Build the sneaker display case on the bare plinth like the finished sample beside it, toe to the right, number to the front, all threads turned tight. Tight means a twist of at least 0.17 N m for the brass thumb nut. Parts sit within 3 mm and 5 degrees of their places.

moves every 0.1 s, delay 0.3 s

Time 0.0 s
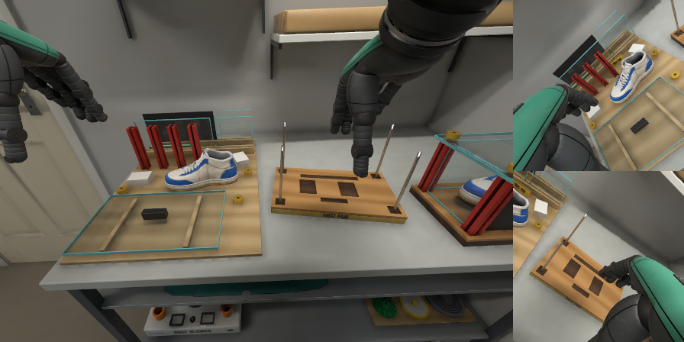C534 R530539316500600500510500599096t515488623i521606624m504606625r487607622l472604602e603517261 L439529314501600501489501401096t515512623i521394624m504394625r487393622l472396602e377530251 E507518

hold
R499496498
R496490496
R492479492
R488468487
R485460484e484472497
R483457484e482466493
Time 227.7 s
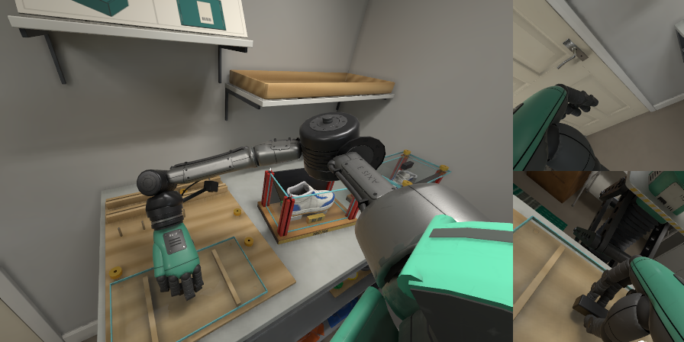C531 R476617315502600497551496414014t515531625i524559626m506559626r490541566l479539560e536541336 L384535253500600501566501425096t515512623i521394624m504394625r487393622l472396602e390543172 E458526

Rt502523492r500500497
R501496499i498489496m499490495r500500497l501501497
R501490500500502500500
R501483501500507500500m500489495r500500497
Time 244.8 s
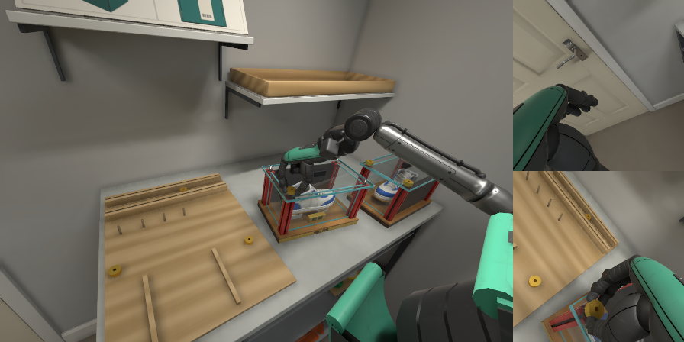C532 R530583358500600499427501568016t513530624i524559625m507562625r490543556l478542551e611555292 L385534253500600501566501425096t515512623i521394624m504394625r487393622l472396602e390542172 E458526

R501499500500551500500e484486532
R501499500500551499500
R501498499500551499500
R501498499500548499500
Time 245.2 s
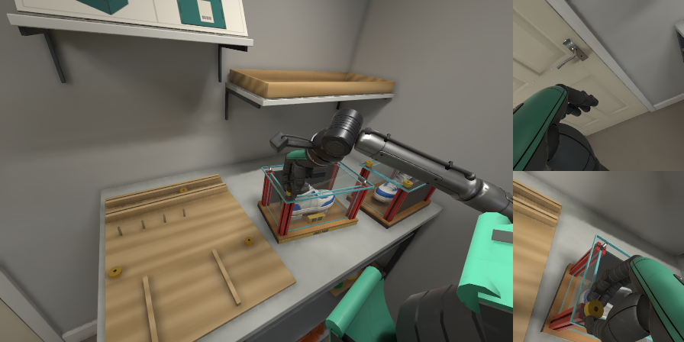C532 R530583359500600499488501599016t515530624i524560625m506562625r490543556l478542551e609553296 L384534253500600501566501425096t515512623i521394624m504394625r487393622l472396602e390542171 E458526

R501498499500531499500
R501498499500513500500
hold
hold
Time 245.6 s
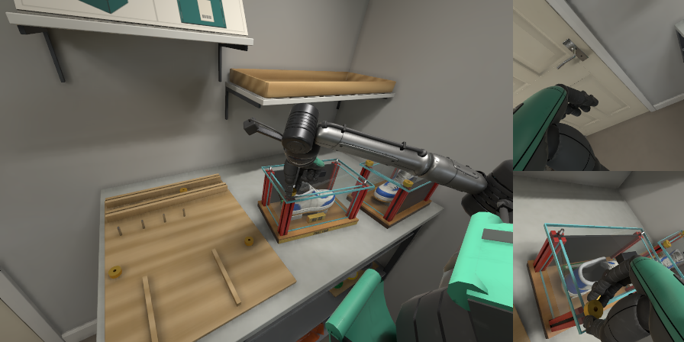C532 R530583359500600500552500585016t516530624i523560625m506561625r490543556l478542551e600546310 L384534253500600501566501425096t515512623i521394624m504394625r487393622l472396602e390542171 E458526

hold
R500499499500500500500
hold
hold
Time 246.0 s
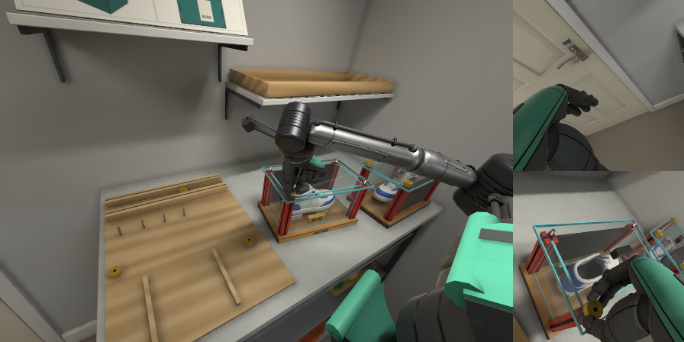C532 R530583359500600500556500583016t516530624i523560625m506561625r490543556l478542551e597545313 L384534253500600501566501425096t515512623i521394624m504394625r487393622l472396602e390542171 E458526

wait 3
Rt500520494m500490496
hold
Rt500514496i499491497m500493497
R500499499500498500500t500504499i500497499m500498499
R500498500500495500500t500499500i500501500m499500500
R500497500500488500500t500499500i499502500m500501500
R500497500500480500500t500498500i499502500m500502500
R500499499499465500500i500502500
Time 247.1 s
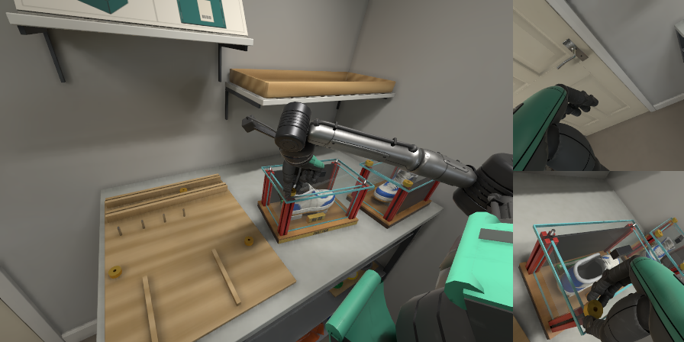C532 R530583359500600500556500583017t516530624i524560625m507562625r490543556l478542551e597545313 L384534253500600501566501425096t515512623i521394624m504394625r487393622l472396602e390542171 E458526

R500500499499452500500t500496500i500506500m500505500r500499502l500499501
R500500499500444500500l501498503e525520457
R500499499500443501500t499498500r500498506l501498506
R500499499500443501500t499500500r500499504l500499504
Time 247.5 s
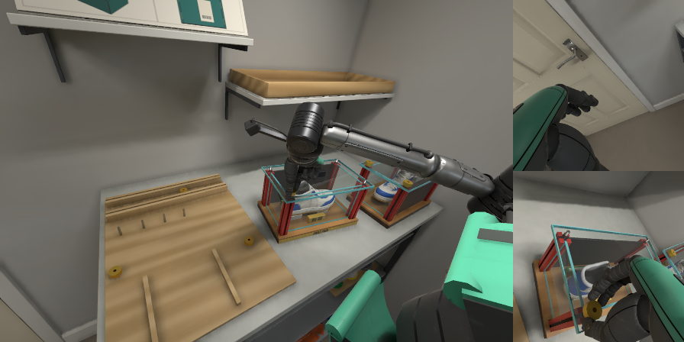C532 R530583359500600499531501595022t516527624i523563626m506564626r490543556l478542551e602547307 L384534253500600501566501425096t515512623i521394624m504394625r487393622l472396602e390542172 E458526

R500500500500443501500t499501500e507509483
R500500500500443501500r500500502l500500502
R500500500500443502500e495503509
R500499500500442502500r500500502
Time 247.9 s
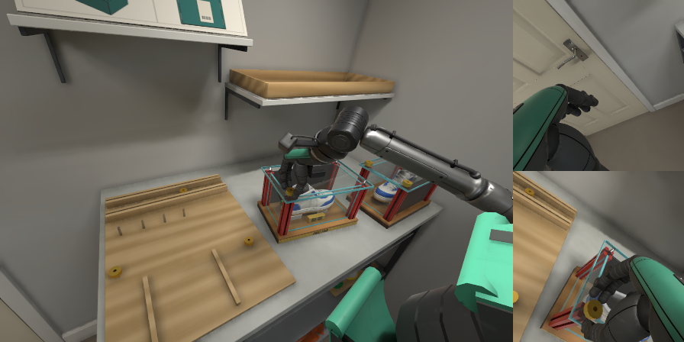C531 R529583359502600498456502590029t515524624i523568626m506568626r490541561l479540556e610553293 L384534253500600501566501425096t515512623i521394624m504394625r487393622l472396602e390542172 E458526

R500499499500442501500r500500502l500500502
R500500499500443500500
R500500500500443500500r500500502
R500500500499443500500l501499501
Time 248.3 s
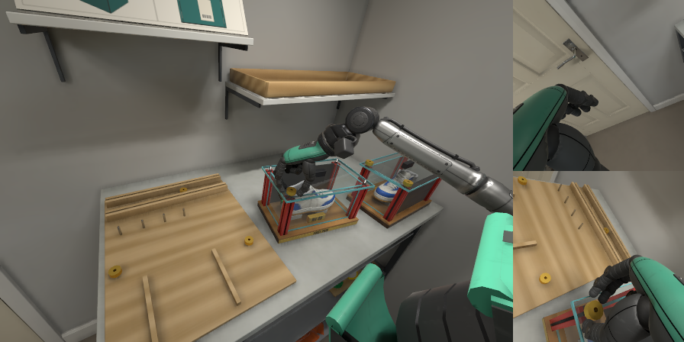C532 R530583358501600499405501532028t515525624i523568626m506568626r490541563l478540558e609554295 L384534253500600501566501425096t515512623i521394624m504394625r487393622l472396602e390542172 E458526

R500500500499443500500r500499501
R500500500500443500500
R501500499500443500500
R501499499500445500500e468484527
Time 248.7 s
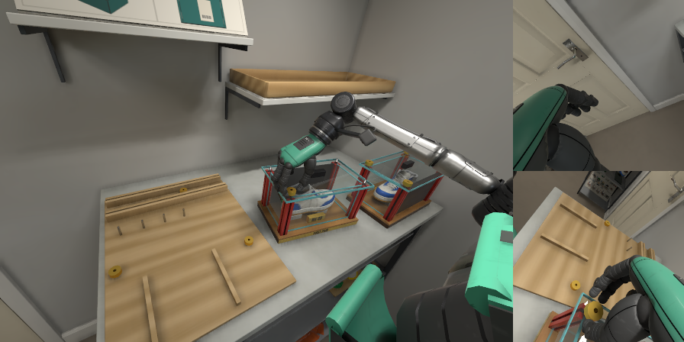C532 R530583358501600499410501456028t515525624i523568626m506568626r490541565l478539559e601547309 L384534253500600501566501425096t515512623i521394624m504394625r487393622l472396602e390542172 E458526

R500500500500448499500e470482521 Le500498498
R500500500500456499500e475476514 Le500499499
R500501500501466499500e481474508
R501500500501473500500e486472503 Le500501502
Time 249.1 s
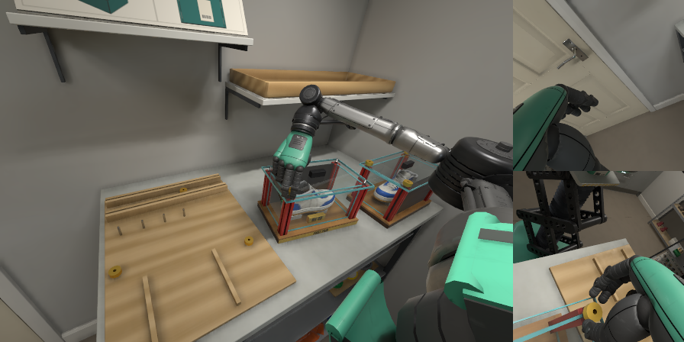C532 R530583358500600499467499406029t515525624i523568626m506568626r490540566l479539560e588541321 L384534253500600501566501425096t515512623i521394624m504394625r487393622l472396602e390542172 E458526

R501501500500475500500e487475502
R502501500500480499500
R500500500500489499500
hold
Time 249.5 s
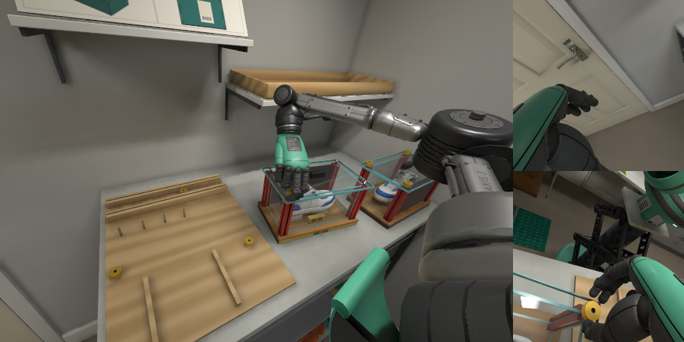C531 R530583358501600500518500402029t515525625i523568626m506568626r490540566l479539560e580532325 L384534253500600501567501425096t515512623i521394624m504394625r487393622l472396602e390542171 E458526

hold
R501499500500500500500
hold
hold
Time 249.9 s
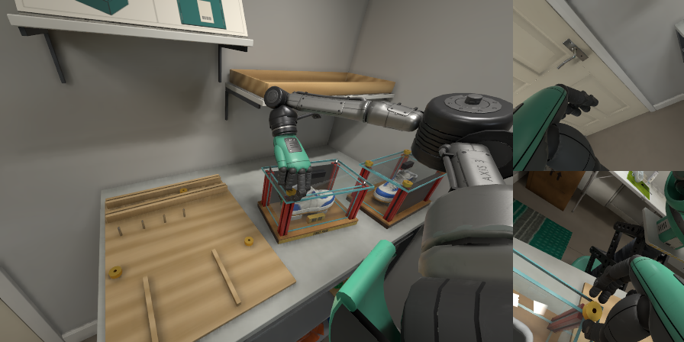C532 R530583358501600499536499407029t515525625i523568626m506568626r490540566l479539560e577528326 L384534253500600501566501425096t515512623i521394624m504394625r487393622l472396602e390543172 E458526

R500500500t500504500i500496500m500496500
R499501501501501500500t500506500i500494500m500494500
Rt500503500
R500501501500502500500t500499500i500494500m500494500
R500500500500506500500i500494500m500494500
R500500500500513500500i500494499m500499499e506510499
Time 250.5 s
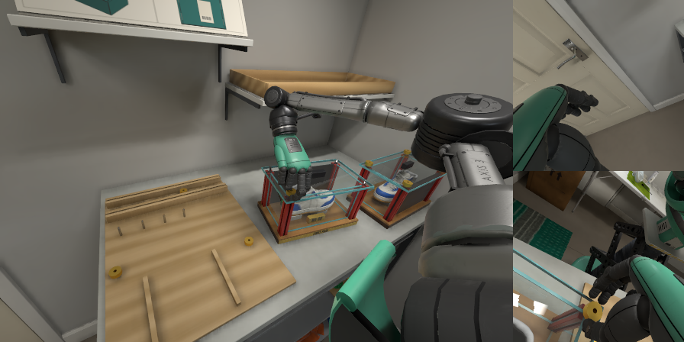C531 R530583359501600500535499406024t515527625i523565626m506565626r490540566l479539560e577528326 L384534253500600501566501425096t515512623i521394624m504394625r487393622l472396602e390543172 E458526

R500500501501529501500t500507499i500497499m500497498
R500501501500545501500t501515496i499494497m499493496r500501498l500501498e523526492
R499500501500555501500t502522493i498491496m499489495r500500497l501500497
R499500501500557500500t502521493i498489496m499487495
